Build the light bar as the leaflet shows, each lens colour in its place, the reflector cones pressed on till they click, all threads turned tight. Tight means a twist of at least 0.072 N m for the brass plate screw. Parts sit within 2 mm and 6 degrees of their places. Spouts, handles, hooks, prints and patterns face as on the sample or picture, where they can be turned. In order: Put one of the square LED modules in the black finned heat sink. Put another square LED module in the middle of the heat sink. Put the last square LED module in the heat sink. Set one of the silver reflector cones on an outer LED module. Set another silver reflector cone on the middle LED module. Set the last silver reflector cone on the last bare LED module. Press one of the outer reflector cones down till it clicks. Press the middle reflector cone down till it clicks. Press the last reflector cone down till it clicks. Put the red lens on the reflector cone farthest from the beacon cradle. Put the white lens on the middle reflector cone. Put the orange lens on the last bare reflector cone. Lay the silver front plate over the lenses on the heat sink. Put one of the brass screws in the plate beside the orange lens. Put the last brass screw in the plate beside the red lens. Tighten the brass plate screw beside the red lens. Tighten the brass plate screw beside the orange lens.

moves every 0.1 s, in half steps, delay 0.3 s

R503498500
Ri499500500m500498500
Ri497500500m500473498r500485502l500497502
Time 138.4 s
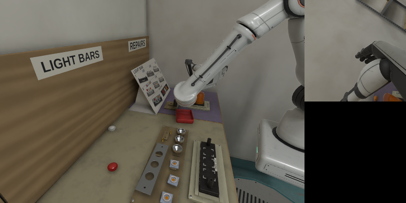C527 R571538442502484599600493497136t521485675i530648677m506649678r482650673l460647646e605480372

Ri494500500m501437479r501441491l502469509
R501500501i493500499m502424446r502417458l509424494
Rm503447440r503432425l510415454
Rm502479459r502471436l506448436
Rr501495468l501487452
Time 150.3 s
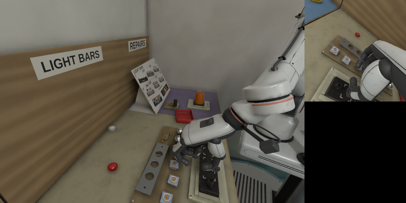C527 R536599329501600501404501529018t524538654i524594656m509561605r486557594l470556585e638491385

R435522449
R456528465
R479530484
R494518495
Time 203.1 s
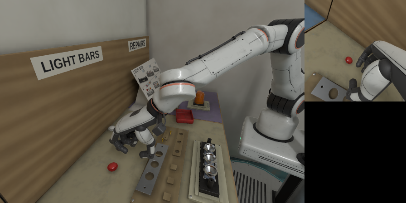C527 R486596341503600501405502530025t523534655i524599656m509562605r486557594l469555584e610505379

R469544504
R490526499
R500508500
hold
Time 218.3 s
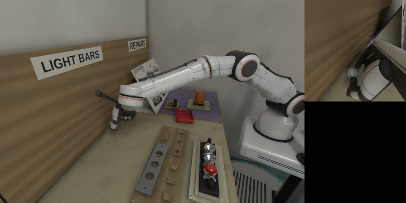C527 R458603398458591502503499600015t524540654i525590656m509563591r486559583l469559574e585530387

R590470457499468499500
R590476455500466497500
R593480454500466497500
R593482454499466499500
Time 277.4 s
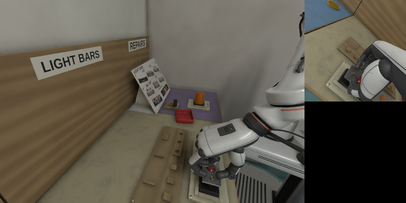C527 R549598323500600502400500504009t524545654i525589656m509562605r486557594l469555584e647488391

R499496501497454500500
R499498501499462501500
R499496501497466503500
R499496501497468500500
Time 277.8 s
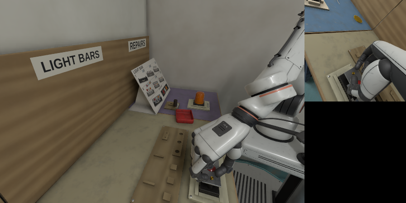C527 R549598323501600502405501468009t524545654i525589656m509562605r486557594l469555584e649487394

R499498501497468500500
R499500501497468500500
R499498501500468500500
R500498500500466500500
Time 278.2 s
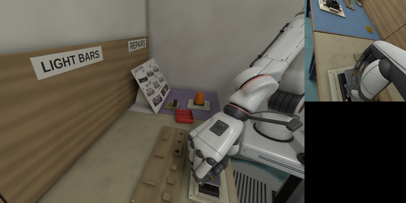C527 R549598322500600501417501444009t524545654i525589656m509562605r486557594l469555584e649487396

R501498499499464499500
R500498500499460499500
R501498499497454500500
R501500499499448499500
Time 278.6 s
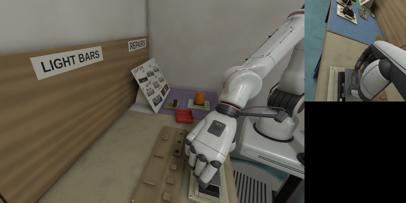C527 R549598322500600502434501425009t524545654i525589656m509562605r486557594l469555584e646487396

R501498499499438499500
R501498499499428499500
R501500499499422499500
R501502499500418497500
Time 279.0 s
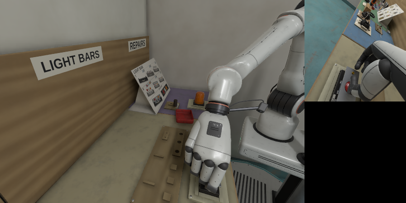C527 R549598321499600501466501406009t524545654i525589656m509562605r486557594l469555584e640489394

R503502500501414496500
R506500500501414496500
R506500500501424496500
R503500500503440497500
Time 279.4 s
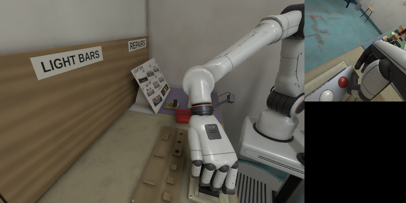C527 R549598320499600500525500403009t524545654i525589656m509562605r486557594l469555584e626494389

R501500501503462497500
R503500503503484497500
hold
hold
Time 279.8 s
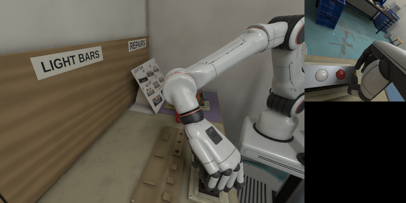C527 R549597320499600499569500428009t524545654i525589656m509562605r486557594l469555584e613503382

hold
hold
R503500500
hold
hold
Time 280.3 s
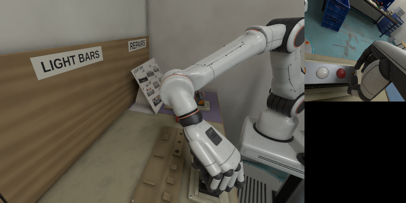C527 R549598320501600500572500430009t524545654i525589656m509562605r486557594l469555584e611504381

hold
R503498503t500504500i500496500
Rt500505500i500495500
hold
Rt500503500i500495500
Ri500495500
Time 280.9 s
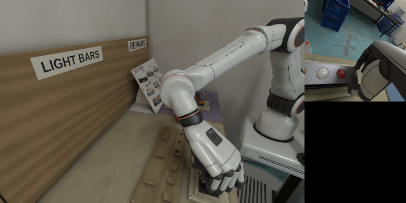C527 R549598320501600500572500430006t524547654i525587657m509562605r486557594l469555584e611504381

Rt500502500i500495500
Rt500503500i501495500
R500500503499504501500t500504500i501495500
R500500503499522501500t500504500i501494500
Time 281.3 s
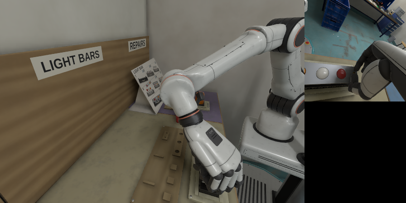C527 R549598320501600500572500430000t524551654i526581657m509562605r486557594l469555584e611504381

R500498503500546500500t500504500i500499499
R499498504500570500500t501501499i500498498l501500500
R497498506499586501500t501503497i500495497m500500497r500500498l501500498
R499498507499594501500t501504498i501494498m500500495r500500496l501501497
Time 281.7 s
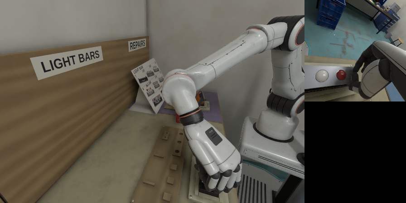C527 R549598320500600500563500423000t524554655i526577658m509562605r486557594l469555584e612503382

R499498507499592501500t501505498r500500496l501500496
R499498507500584503500i501494497m500500495r500500496l500501496
R502498507499578504500t501506497i501493497m500500496r500500496
R500498506499568504500t501507496i501492496m500500496r500501496l500501497
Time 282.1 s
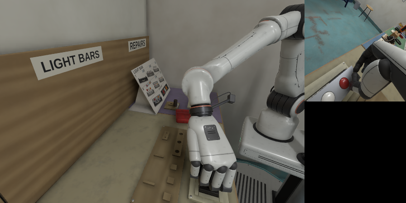C527 R549598321502600501505500400000t524554655i526577657m509562602r486557591l470556582e625494389

R500498506500556503500m500500497
R500498506501548501500t501508496m500501497r499501497l500501498
R502498507500542503500t501509496i502491495m500501497r499501497l500501498
R502498504500538503500
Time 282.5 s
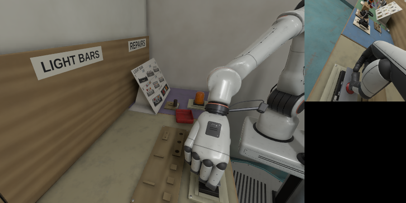C527 R549598321502600500452501412000t525554655i526577657m509562597r486558586l470557578e640489394

R502500504501534501500t500510495i502490494m500500498r500502498l501500498
R502500504501532501500
R503500503501530501500t501511494i502488493m500500498r500502498l500501498
R503500503500530500500
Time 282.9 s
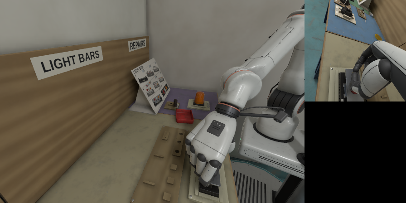C527 R549599322501600500427501431000t525554655i526577657m509563593r486559583l469558575e647487396

R503500503500532500500m500501498r500501498
R503500503500534500500
R503500503500536500500
R503500503501542499500
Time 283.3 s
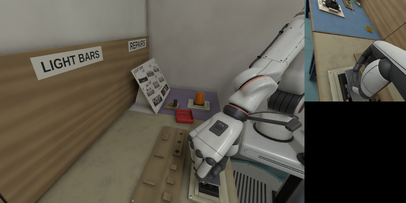C527 R549599322501600500413501451000t525554655i526577657m509563591r486561581l469559573e649487396

R503500503501548499500
R504500504503560500500
R504500504503576500500
R503500503500588500500
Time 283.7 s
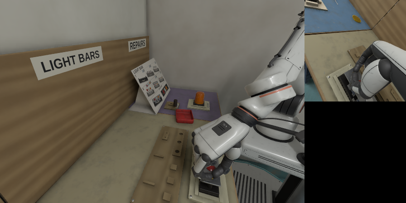C527 R549598323500600500402501479000t525554655i526577657m509564590r486561580l469559573e649487395

R503500503500592500500
R504500501501590499500
R504500501503592497500
R503500500503592497500
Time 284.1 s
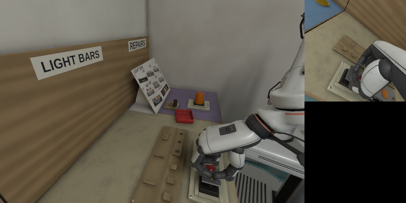C527 R549598323499600499407499537000t525554655i526576657m509564590r486561580l469559573e645489387

R503500500501592496500t500513493m500500499r499501499l500500499
R503500500500594497500
R503502500500594497500
R501502499498592496500
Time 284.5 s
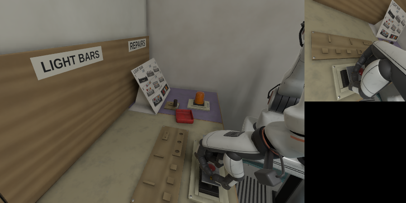C527 R550598323498600500452499588000t525554655i526576657m509564590r486561580l469559573e634496372

R500502500498592496500
R500502500497594497500
R500502500497592497500
R500500500497592497500
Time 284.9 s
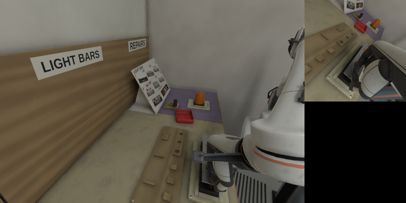C527 R551597322499600501520500598000t523553655i526576657m509564589r485562580l468559572e620507361

R497500500497592497500
R497500500497582497500
R499500501496566499500
R499500501496544499500
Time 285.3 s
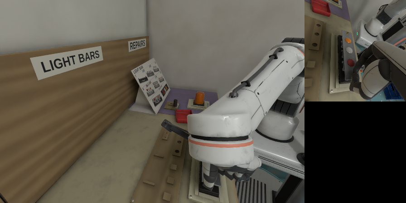C527 R551598320499600502584500554000t522553655i526575657m509564589r485562580l468559572e606519361

Rt505513493i502490495
hold
hold
Ri502491495
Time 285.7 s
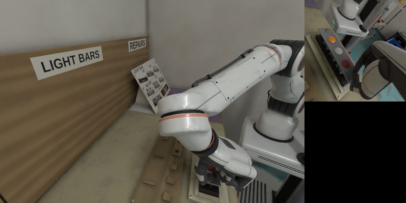C527 R550598320500600502597499523000t521553655i526576657m509564589r485562580l468559572e603519364

R499500504497500500500t502506497i501496498
Rt499500500i499500500
Rt500499500i500501500
Rt500498500i499502500
Rt501497500i500503500
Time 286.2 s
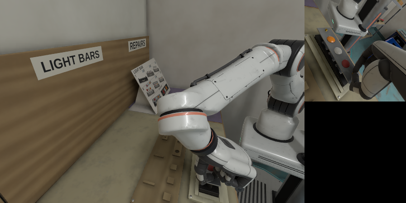C527 R550598320500600501597499523000t522553655i527576657m509564589r485562580l468559572e603519365

Rt501497500i500505500m500500503r500499502l500499502
Rt502500500i500504500m500501506r500497508l502496504
Rm500497511r500498505l501499506
R503498503500482500500m499498511r501496506l501499504
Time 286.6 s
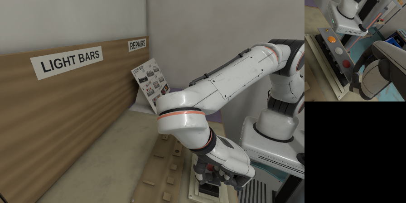C527 R550598320500600500597500523000t522551655i526578657m509564589r485562580l468559572e603519365

R503498503499456501500m499497506r501497505l500501505
R504500501499434501500m500500503r500498505l500501504
R506498503501418501500m500501503l500501504
R504498504503408500500m500501503r500500502l501500502
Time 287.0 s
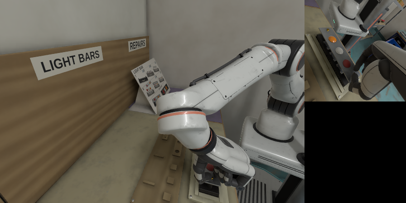C527 R550598321500600500596500528000t524551655i526582657m509562600r486558586l469557578e603519364

R504498504501406501500r500501502
R503498506501408501500r500501502l501499501
R502496504501406501500
R502498504501406501500l500499501
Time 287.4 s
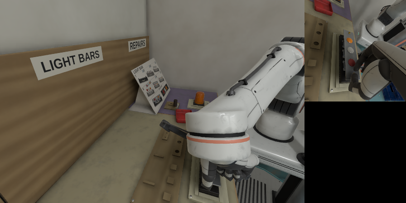C527 R550598321500600499558501581000t524551655i526582657m509562605r486556592l469557583e612514360

R502498504502408504500l500499501
R500496503500408503500
R500496503500406503500t500501499
R500498503500408503500
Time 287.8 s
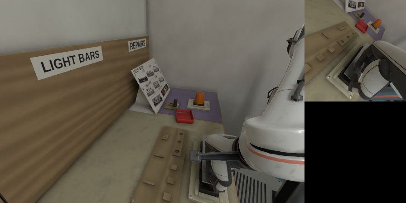C527 R550598322501600499501501600000t524551655i526582657m509562605r486557593l470556584e622506362

R500498503500408503500
R499496501499408501500
R499496501499408501500
R499496501497410503500
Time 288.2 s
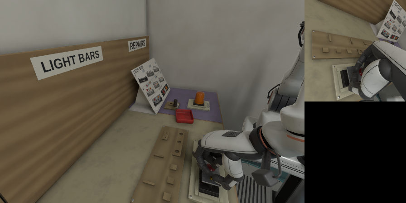C527 R550598323500600501437500578000t524552654i526582657m509562605r486557593l469556584e635495374

R499498501497416503500
R500496500496424502500
R500496500496438502500
R499496501496448502500
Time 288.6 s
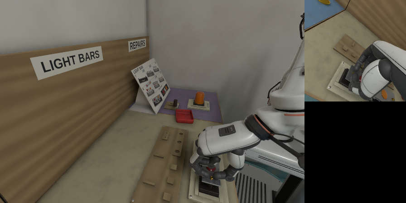C527 R549598323500600502401500512000t524552654i526582657m509562605r486557593l469556584e647488391

R499496501499456501500
R499496501499462501500
R499496501497466500500
R499498501497470500500
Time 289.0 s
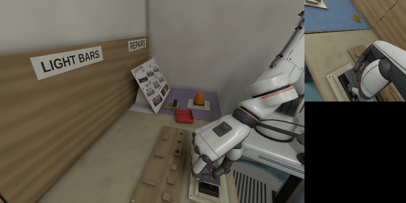C527 R549599323501600502404501471000t524552654i526582657m509562605r486557593l469556584e649487395

R499498501497470500500
R499498501497470500500
R499498501497470500500
R500498500500466500500
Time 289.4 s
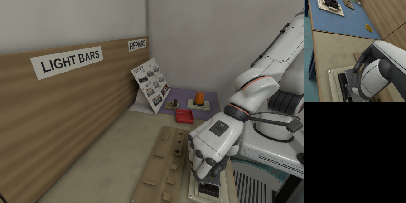C527 R549599322500600502416501446000t524552654i526582657m509562605r486557593l469556584e649487396

R500498500500464500500
R500498500499460499500
R500498500497454500500
R500498500497446500500
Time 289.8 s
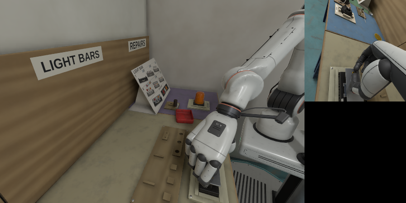C527 R549599322500600501432501427000t524552654i526582657m509562605r486557593l469556584e646487396

R501498499499436499500
R501500499500428497500
R501500499500420497500
R501500499499412499500
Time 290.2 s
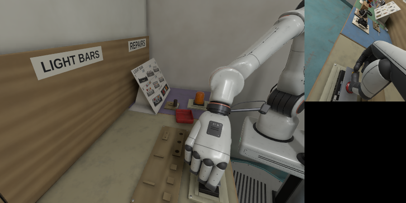C527 R549598321499600500461500408000t524552654i526582657m509562605r486557593l469556584e640489394

R503500500501408499500
R504502501501410499500
R504502501503424497500
R503502500503444497500
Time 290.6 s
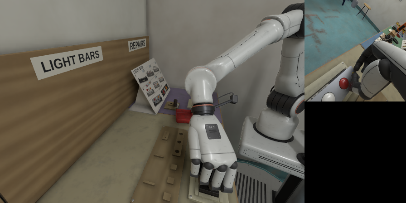C527 R549598320499600499528500404000t524552654i526582657m509562605r486557593l469556584e621497387

R501500501503470497500
hold
R503500503
hold
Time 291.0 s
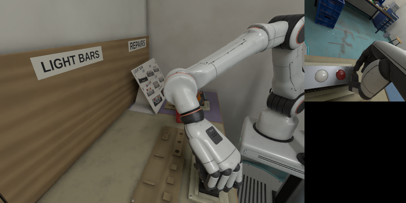C527 R549598320499600499571500429000t524552654i526582657m509562605r486557593l469556584e611504382

Rt500503501i500496500
Rt500504501i500495500
Rt500504500i500495500
Rt500505500i500495500
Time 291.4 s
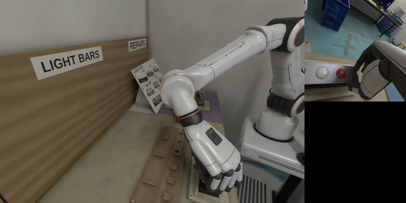C527 R549598320500600500572500430000t524552654i526582657m509562605r486557593l469556584e611504381

R501498501500504500500t501502498i501497498
R501500501500524500500t501503497i501496497m500500497r500500498l501500498
R500502503501550499500t501505497i501494497m500500496r500501496l501500497
R499500504500572500500t501507498m500500496r500500496l501500496
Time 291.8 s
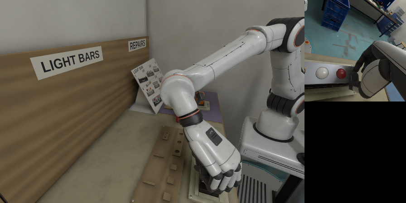C527 R549598320500600500572500430000t524555656i526578658m509562605r486557593l469556584e611504381

R500498506499588501500t501507497m500500496r500501496l500501497
R499500507500594503500
R500500506500592503500t501509496i501493497m500500496r500501497l500501497
R500500506500584503500
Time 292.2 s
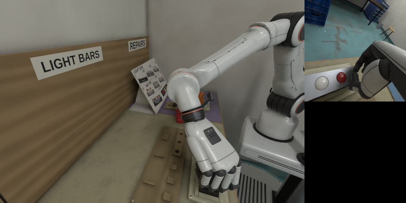C527 R549598320501600501545500411000t524554655i526577657m509562601r486557590l470556581e617499385

R502500507499576504500t501510495i501492496m500501497r499501497l500501497
R502500507499564504500
R502500504500554503500t502511495i502491495m500501497r500501497
R502500504501548501500
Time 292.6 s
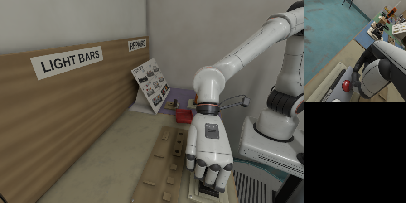C527 R549598321502600501473501404000t524555655i526577657m509562596r486558586l469557578e638489393

R502500504500542503500t502512494i502490494m500500498r500501498l501500498
R502500504500536503500
R502500504501534501500t501513493i502488493m500500498r499501498l500501498
R502500504500532500500
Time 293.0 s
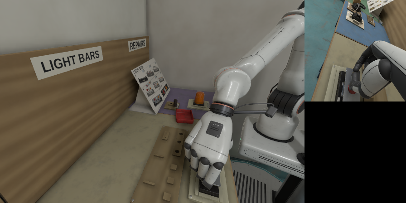C527 R549599322501600501440501420000t524555656i526577657m509563593r486559583l469558576e644488395

R503500503500530500500t501514493m500501497r500501498l500501499
R503500503500530500500
R503500503500532500500
R503500503500534500500
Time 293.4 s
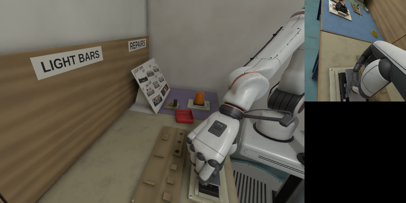C527 R549599322501600501419501441000t525555655i526577657m509563591r485560581l469559574e649487396

R503500503500536500500
R503500503501542499500
R503502503503550500500
R503502503503564500500
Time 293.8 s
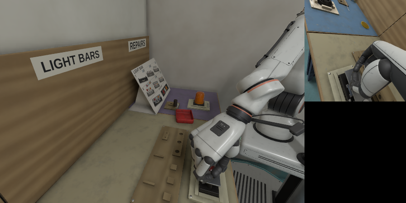C527 R549599323500600501408501460000t524555656i526577657m509564589r486560580l469559573e650487396

R503502503501578501500
R504502504500588500500
R504502504501592499500
R503502503503592497500
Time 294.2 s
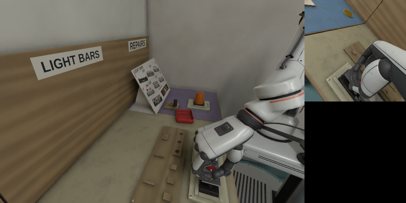C527 R549598323500600501400500498000t524555656i526577657m509564589r486560580l469559573e648488392

R503502503503592497500
R503502503501594499500
R503502503501594499500
R501502501501594496500
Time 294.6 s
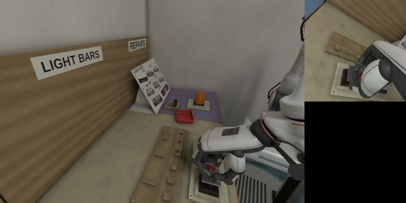C527 R550598323499600500426499567000t525555656i526577657m509564589r486560580l469559573e637494375

R501502501498592496500
R501502501500592497500
R501502501500592497500
R501502501498592496500
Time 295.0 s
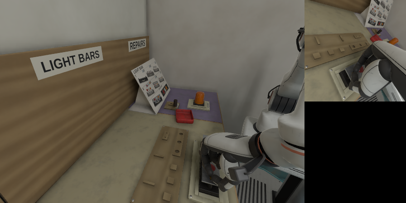C527 R550598322499600501479499598000t524554656i526577657m509564589r486560580l469559573e627502365

R501502501497594497500
R499502501497594497500
R499502501497592497500
R499502501497582497500t505515491i502489494r499501499l501500499
